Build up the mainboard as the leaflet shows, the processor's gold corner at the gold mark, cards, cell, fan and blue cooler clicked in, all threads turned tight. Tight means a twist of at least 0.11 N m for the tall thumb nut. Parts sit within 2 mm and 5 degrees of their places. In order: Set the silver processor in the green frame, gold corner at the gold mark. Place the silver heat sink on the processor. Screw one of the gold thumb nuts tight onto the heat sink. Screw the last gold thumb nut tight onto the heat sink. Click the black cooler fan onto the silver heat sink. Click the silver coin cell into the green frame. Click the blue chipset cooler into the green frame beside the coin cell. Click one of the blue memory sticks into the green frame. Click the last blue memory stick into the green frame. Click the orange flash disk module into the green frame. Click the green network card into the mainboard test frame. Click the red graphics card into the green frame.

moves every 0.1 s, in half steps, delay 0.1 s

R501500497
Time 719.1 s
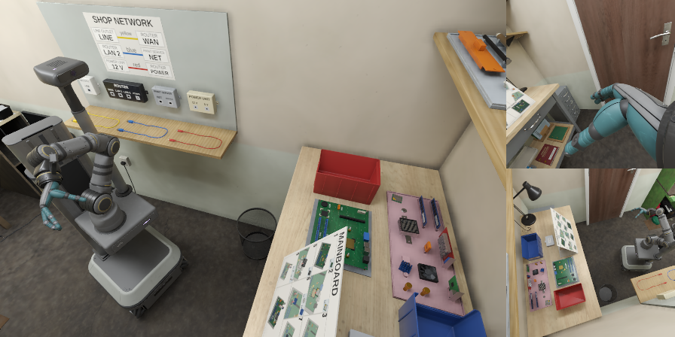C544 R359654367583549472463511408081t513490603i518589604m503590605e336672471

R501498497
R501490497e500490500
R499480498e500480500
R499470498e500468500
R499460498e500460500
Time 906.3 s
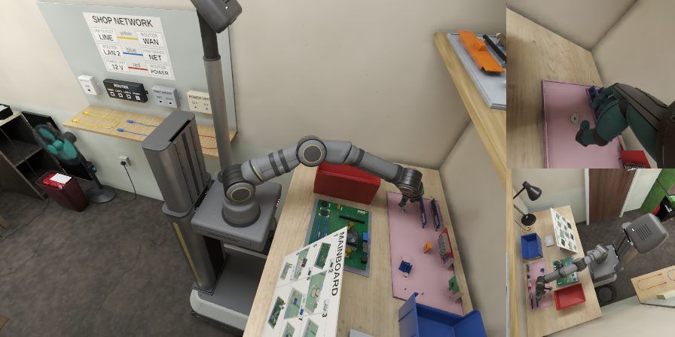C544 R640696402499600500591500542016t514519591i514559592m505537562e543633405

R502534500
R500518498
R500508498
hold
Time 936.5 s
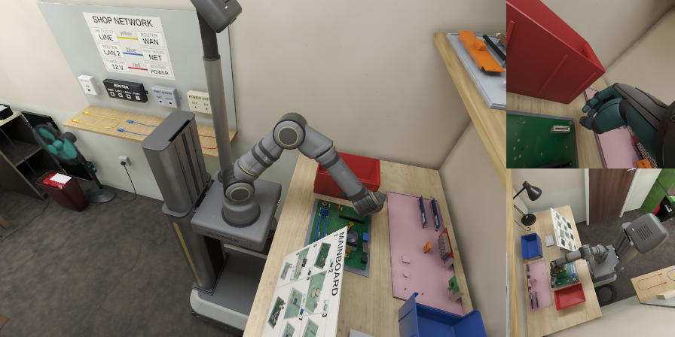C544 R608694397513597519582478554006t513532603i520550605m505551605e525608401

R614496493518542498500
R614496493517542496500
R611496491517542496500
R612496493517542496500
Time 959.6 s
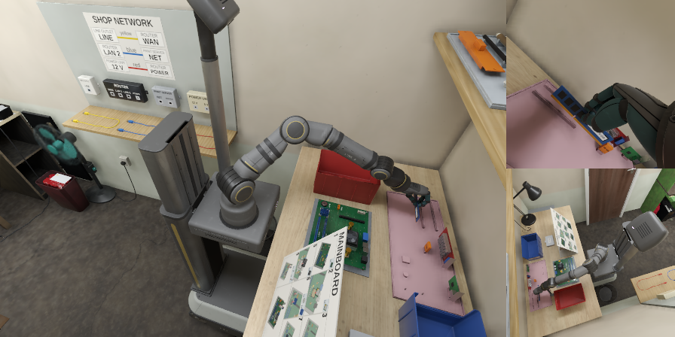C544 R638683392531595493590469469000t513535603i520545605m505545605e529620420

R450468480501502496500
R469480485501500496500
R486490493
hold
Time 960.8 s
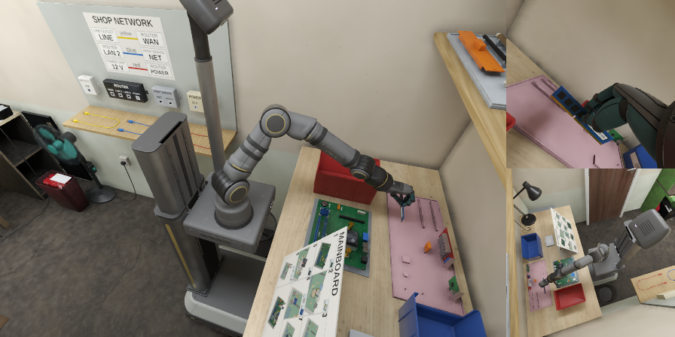C544 R621677388534594494589466469000t513535603i520545605m505545605e511608414

B445476501
B445477501
B449478500
B456482500
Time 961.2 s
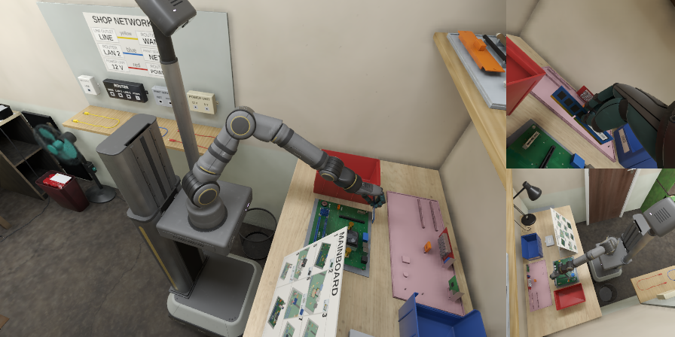C544 R595676387534594494589466469000t513535603i520545605m505545605e486608413

B467486500
B481492500
hold
hold
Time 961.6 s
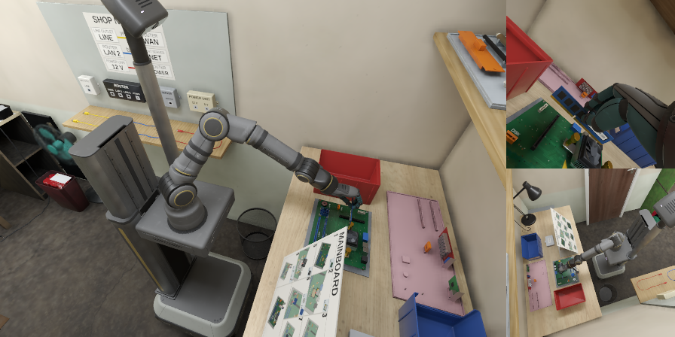C544 R579676386534594494589466469000t513535603i520545605m505545605e471608411

hold
hold
hold
hold
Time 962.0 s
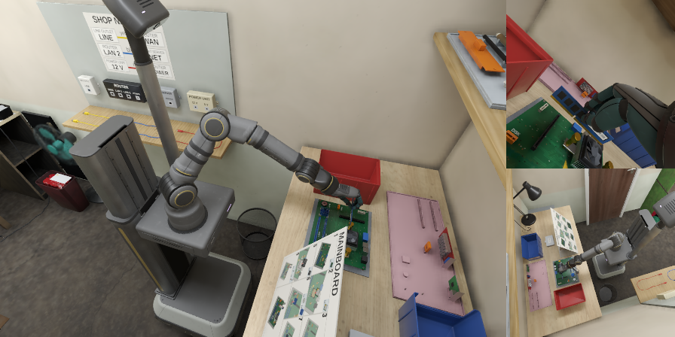C544 R580676386534594494589466469000t513535603i520545605m505545605e471608411

R484506494500500502500t505535476m498479485
R466512486501502504500
R440518476503502505500
R424524469503502505500
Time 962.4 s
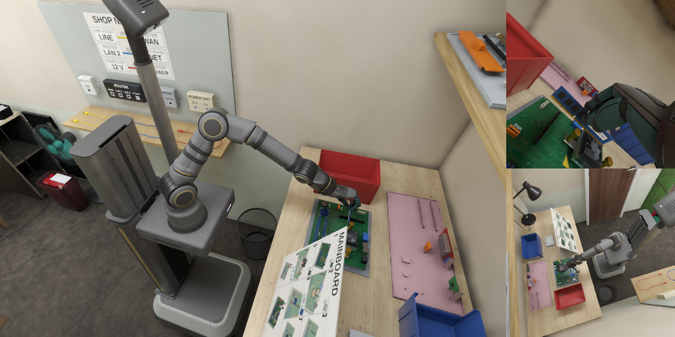C544 R577677385533594494589467469000t513535603i520545605m505545605e469607410

R413528466503502505500
R413530466501502506500
R422530470501502506500
R436528475501500506500
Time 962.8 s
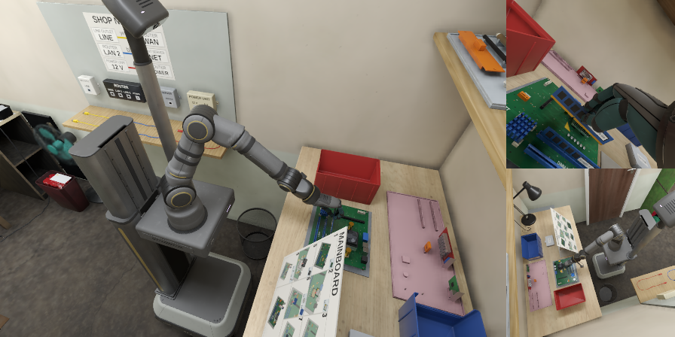C544 R562682379530595495589470467000t513535603i520545605m505544605e461600400

R457528484501500506500
R475526490501500506500
R490522494
R497516497
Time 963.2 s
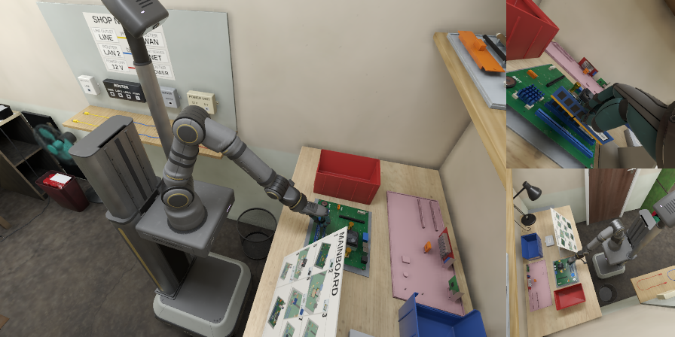C544 R553688376527596495590473466000t513535603i520545605m505544605e457598395

R499510496
R500508498
R500506498
hold
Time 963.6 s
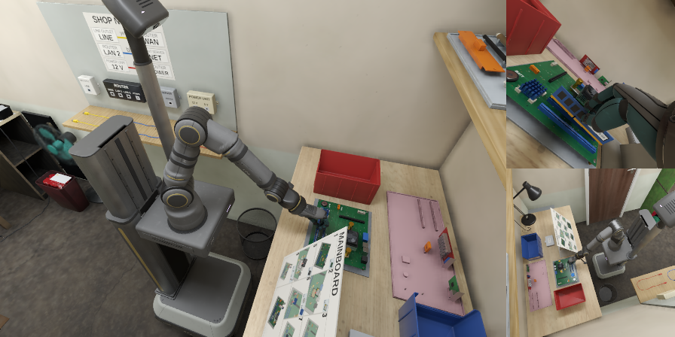C544 R552690376526596496591474466000t513535603i520545605m505544605e459599395

R500502500
hold
hold
R501500498
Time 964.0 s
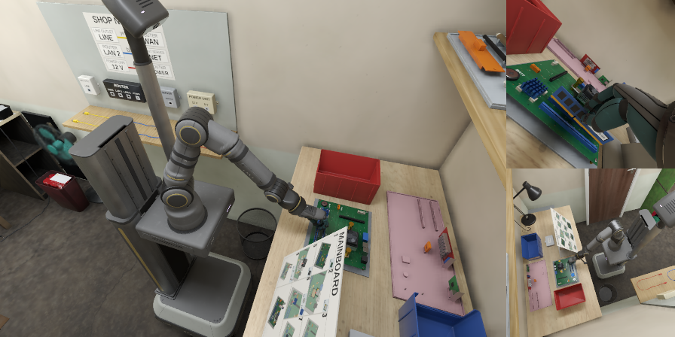C544 R552691376526596496590474466000t513535603i520545605m505544605e459599395

hold
hold
hold
R496510499
R494518499500498500500
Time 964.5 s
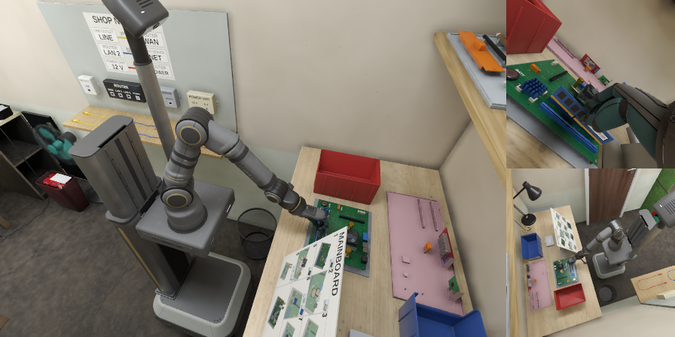C544 R552691376526596496590474466000t513535603i520545605m505545605e459599395

R496520501
R500514498
R500510498
R500510498
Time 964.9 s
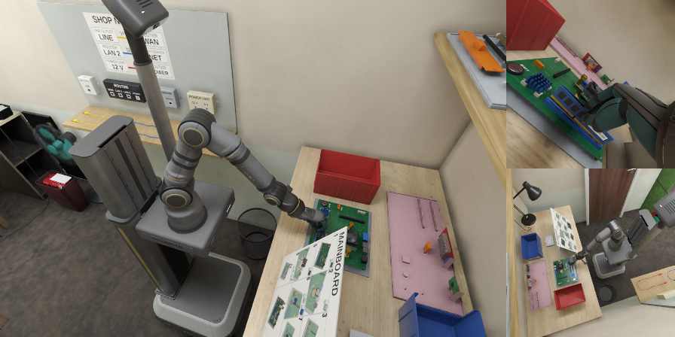C544 R551694376526596496591474467000t513535603i520545605m505544605e461600394

R500510498
R499510496
hold
hold
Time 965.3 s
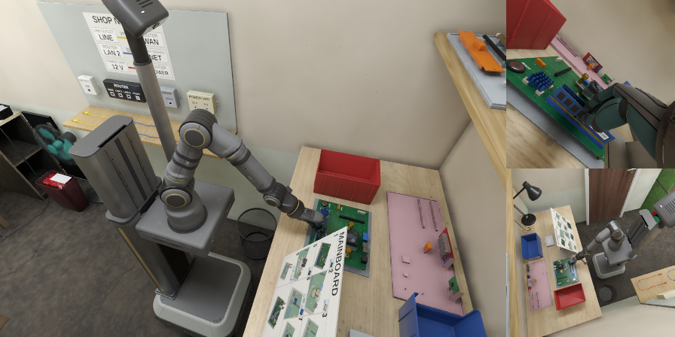C544 R551695376526596496591474467000t513535603i520545605m505545605e462600394

R497510497
R495516497
R495520497t504534477i494478487m498478484
R497524497
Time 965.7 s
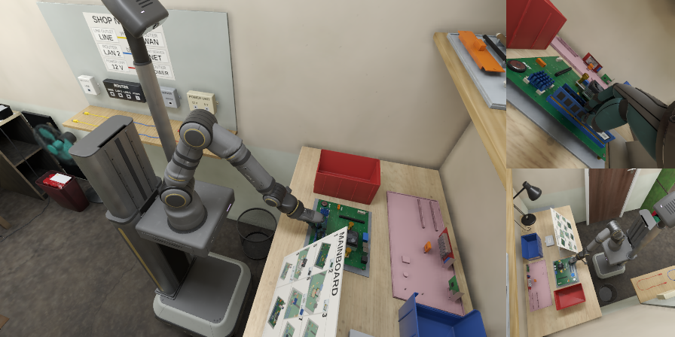C544 R551696376527596496591473467000t513535603i520545605m505545605e462600393

R497528497
R497532497t507537474i495480489m498480487
R497532497
R497536497
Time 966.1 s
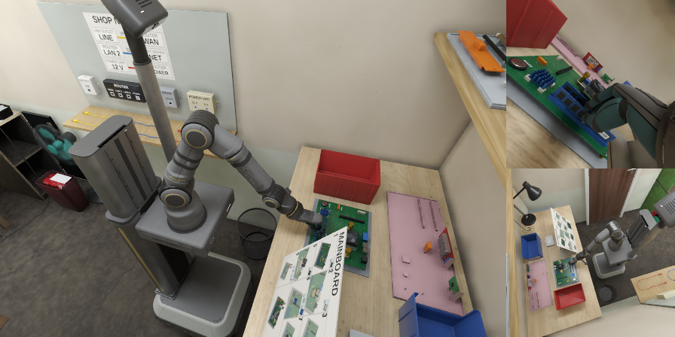C544 R551697376528596495590472467000t513535603i520545605m505545604e463601393

R499536496
R499536496
R499536496
hold
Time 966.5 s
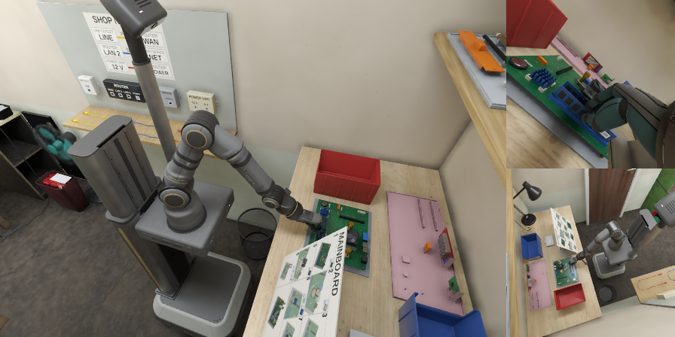C544 R551697376528596495590472467000t513537602i519546605m505546605e464601393

hold
R499524496
R499514496501500504500
R499506496500500502500t506534475i495477487m498478486
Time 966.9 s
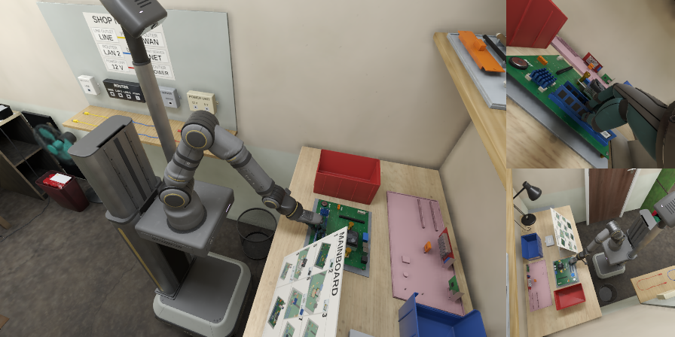C544 R551697376528596496590472467000t513537602i520546605m505546605e464601393

R497500497
R497496497500500500500
R497494497
R499494496
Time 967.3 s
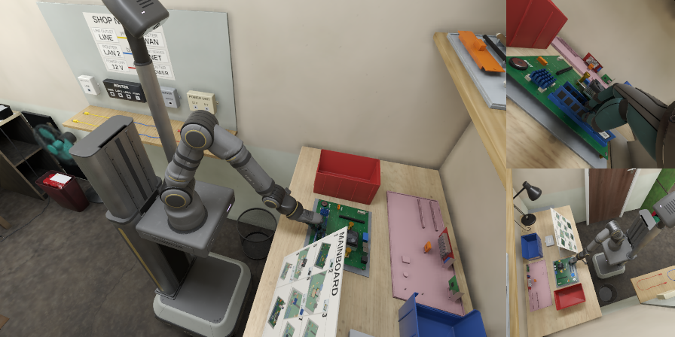C544 R551697376528596496591472468000t513537602i520546605m505546605e462601393

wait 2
R497496497
R497498497t504528484i496483492m499483490
Rt501510496i499494498m500494497
Rt500499500i500501500m500501500
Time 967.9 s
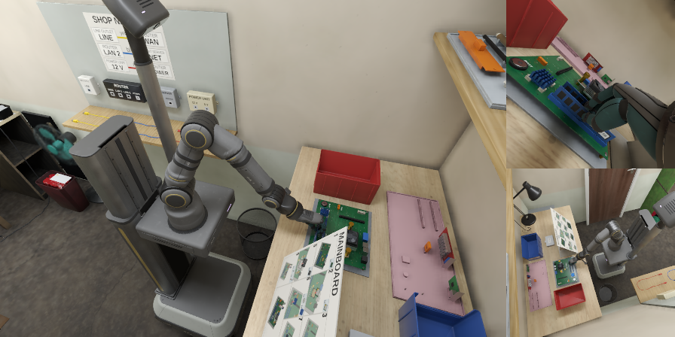C544 R551697376528596496591472468000t513537602i520546605m505546605e462600393

R497500497m500501500
Rt500499499i499501499m500501499
Rt500499499i499502499m500502499
Rt500497500i500503500m500503500
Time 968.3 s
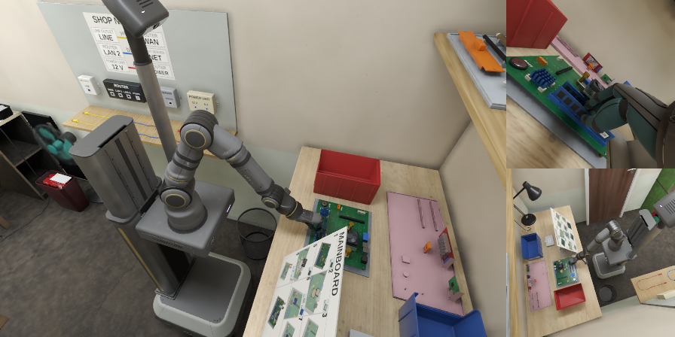C544 R551697376528596496590472468002t514534602i520549606m505549606e462600393

Ri500503500
R500496500t500497501m500502500
R500480500499500496500m500501500
R502462500498500492500t499495501i500503500m500504500
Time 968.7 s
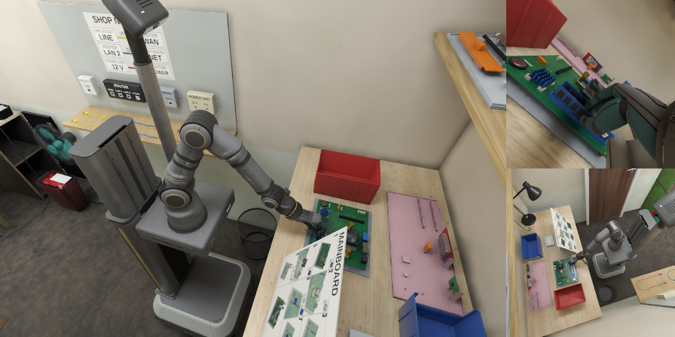C544 R550697376528596496590472468008t514532602i520552605m505551605e462600393

R512438499498500482500t499493501i500503500m500504500
R531426499496500474500
R567434498494500477500t500496501
R600454498496498483500
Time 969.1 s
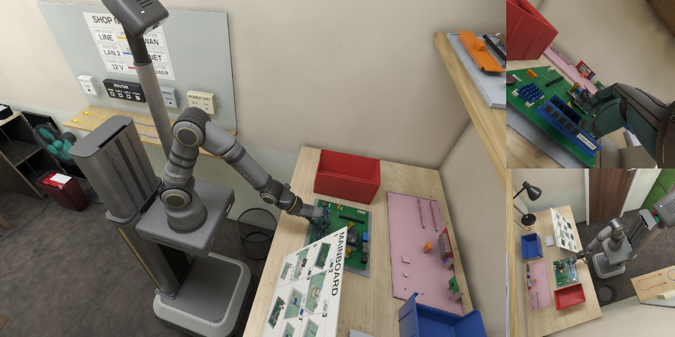C544 R553687376537593494587463468017t513525604i520555605m505555605e457598393

R623478496496498491500
R622496494
R612508495498500500500
R598514494499500506500
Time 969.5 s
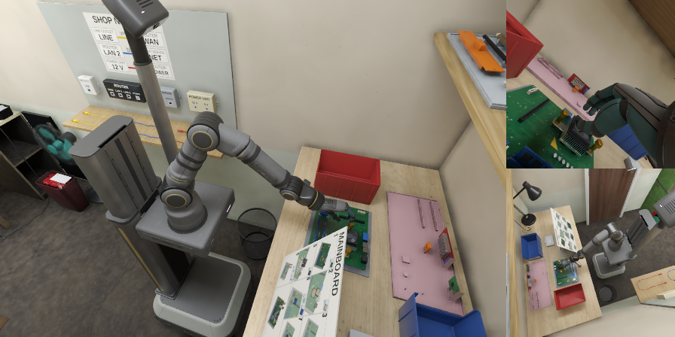C544 R573681375544589492584456470020t513523604i520555605m505556605e468604394

R581516494499500515500
R565516498501498520500
R539508501500498516500
R517502502
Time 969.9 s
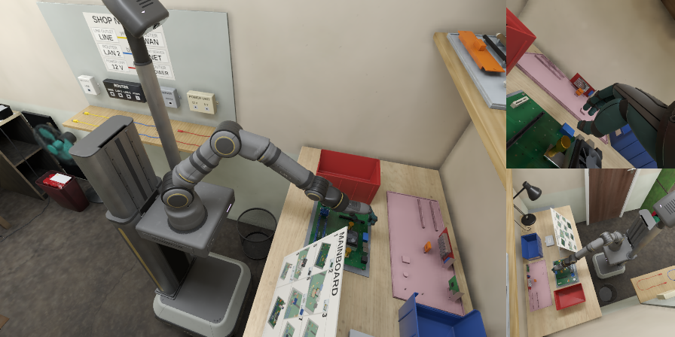C544 R589684374537593492588463470020t513523604i520555605m505556605e481614399

hold
hold
hold
B504500500
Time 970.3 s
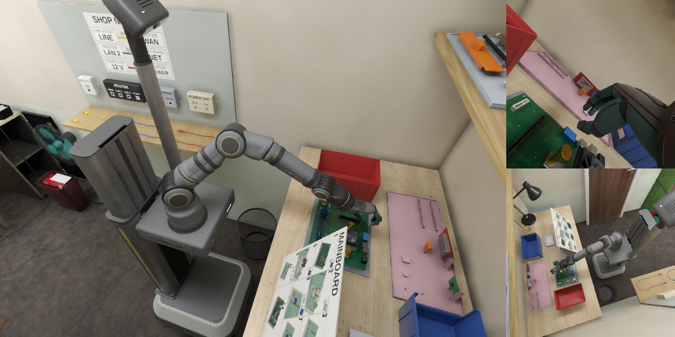C544 R591684375533594492589466471020t513523604i520555605m505556605e483617402

B514500500
B529500500
B543500500
B553500500
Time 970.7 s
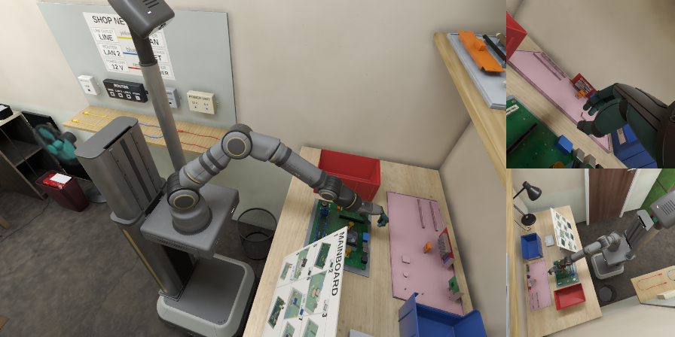C544 R599684373534594492589465471020t513523604i520555605m505556605e488617400

B558500500
B559501500
B554501500
B546500500
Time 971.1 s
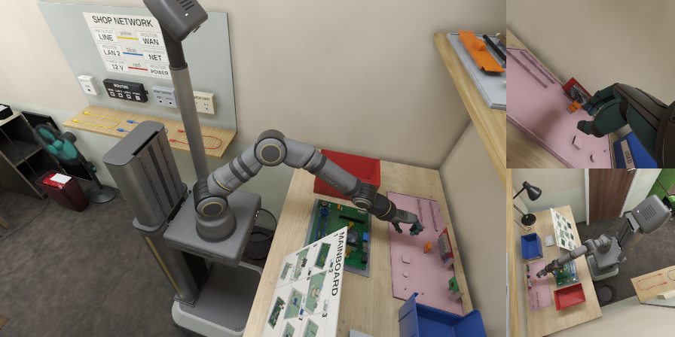C544 R622684365533594492589466471020t513523604i520555605m505556605e510616392

B533500500
B519500500
hold
hold
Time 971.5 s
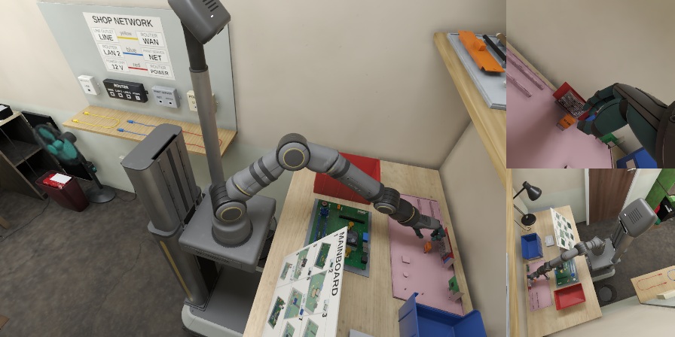C544 R634684361533594492589466471020t513523604i520555605m505556605e525616388

hold
hold
hold
hold
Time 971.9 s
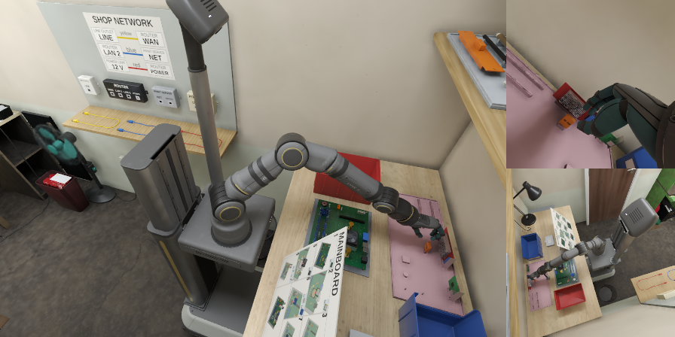C544 R634684361533594492589466471020t513523604i520555605m505556605e525616388

hold
R516506496501500504500
R531516492500500510500
R539526492501500514500
R535532493501500512500
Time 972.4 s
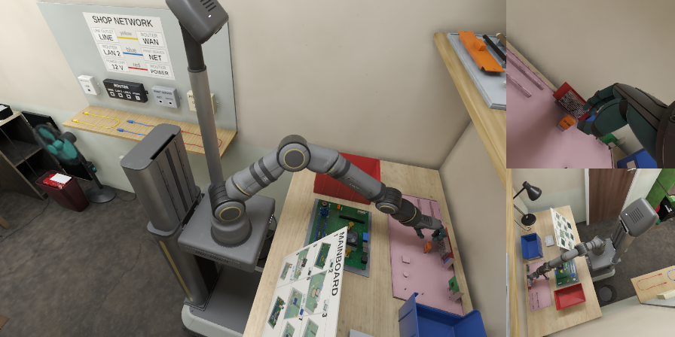C544 R636685360531595492590468471020t513523604i520555605m505556605e527620388

R524532496500500508500
R509526496
R501516498
hold
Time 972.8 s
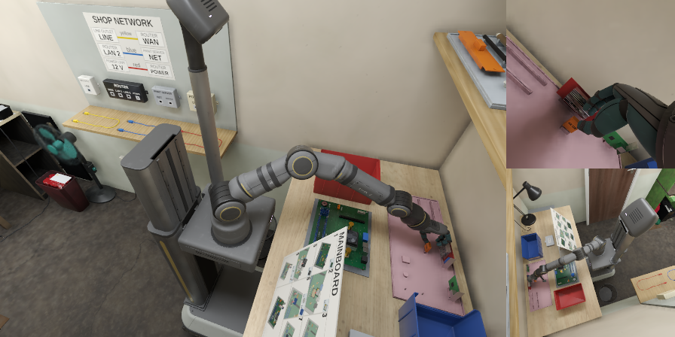C544 R641691360525597492592474470020t513523604i520555605m505556605e533628389

hold
hold
R500508500
R500518500
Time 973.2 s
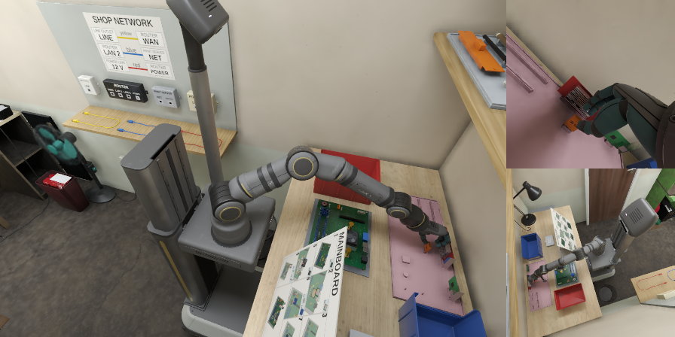C544 R641692360525597492592474470020t513523604i520555605m505556605e533628389

R500522500
R500520498500502500500
R498518499
R498518500
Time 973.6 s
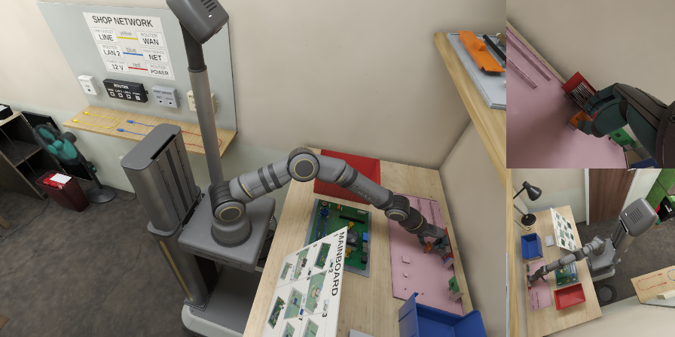C544 R641696360525597492592474470020t513523604i520555605m505556605e534630389

R500514498
R500508498
R500504498
hold
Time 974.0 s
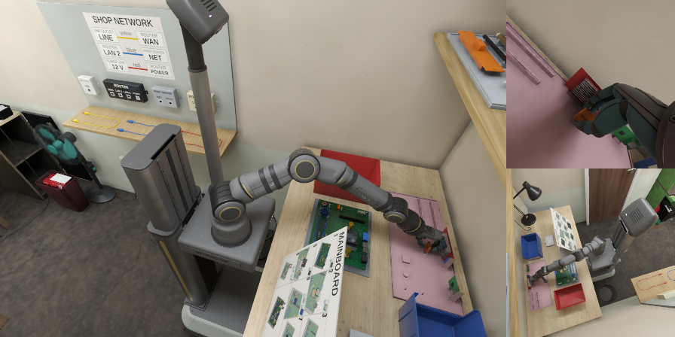C544 R641699360525597492592474470020t513523604i520555605m505556605e534631389

hold
Rt500503500i500497500m500497500
Rt500505500i500495500m500495500
Rt500505500i500495500m500495500
Rt500504500i500495500m500495500
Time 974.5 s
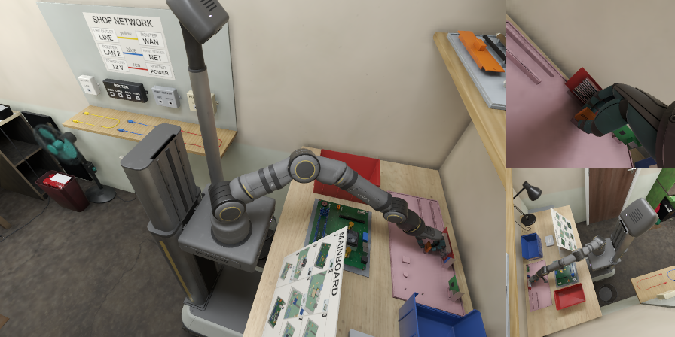C544 R641699360525597492592474470015t513526604i520553605m505553605e534631389

Rt500504500i500495500m500495500
Rt500504500i500495500m500494500
Rt500504500i500494500m500494500
Rt501508497i499496498m500496497
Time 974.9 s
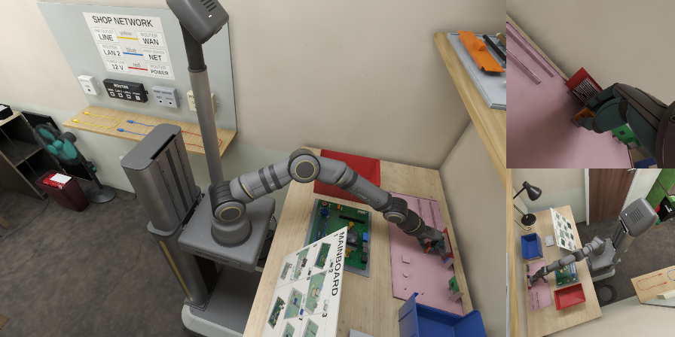C544 R641699360525597492592474470005t513530605i520547606m505547606e534631389

Rt503525488i497488494m499489492
Rt506538475i495481489m498482487
Rt507540472i495479488m498480487
Ri494478487m497479486
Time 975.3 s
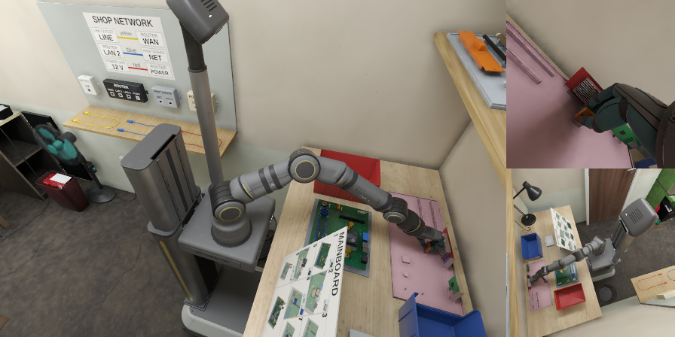C544 R641699360525597492592474470001t513533604i520546605m506546605e534631389

Re500506510
Re502510516
R500494500e500508518
R496480501e494494516
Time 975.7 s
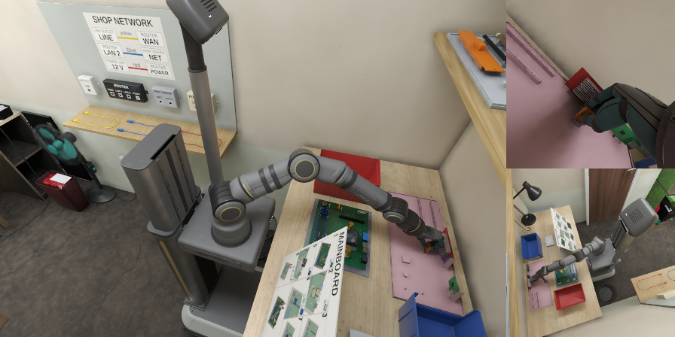C544 R641699360525597492592474470000t513533603i520546605m506546605e534632390

R483468508501500498500e483472515
R459468527501500494500
R431476546500500492500
R408484562500502492500
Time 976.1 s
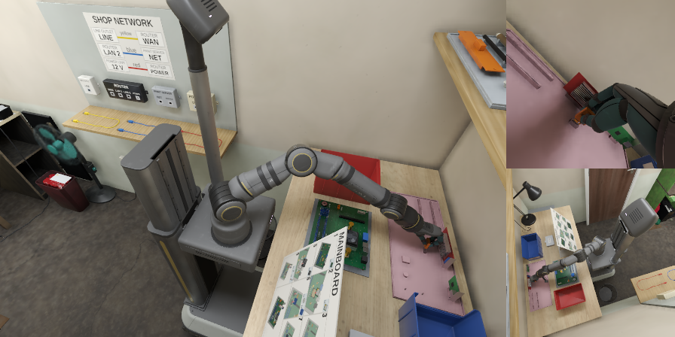C544 R638695362526596492591473470000t513533603i520546605m506546605e532628393

R396486571501502494500
R391488574
R389490575
R389490575500500500500e416448525
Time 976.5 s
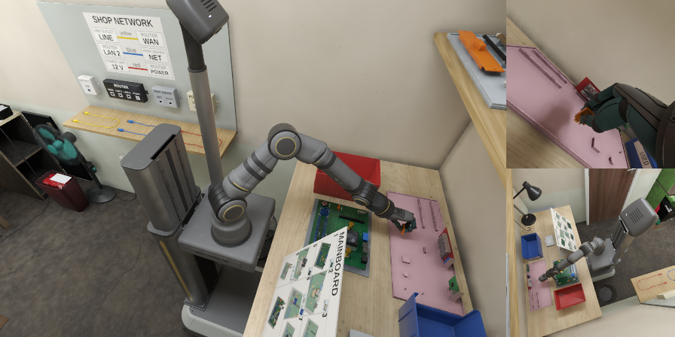C544 R620692375531595492589468469000t513533603i520546605m506546605e518612396

R391490574502502500500e415454515
R392490572
R396492569
R404492563501502504500
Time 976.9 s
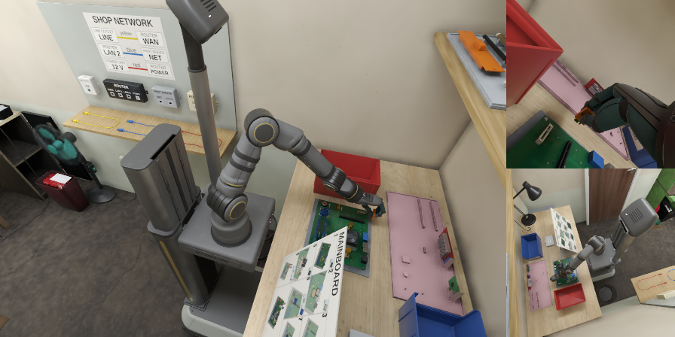C544 R600690389532594492589467468000t513533603i520546605m506546605e502602398

R415494558501502506500
R431494548500502508500
R446498538499502511500
R461504526499502511500
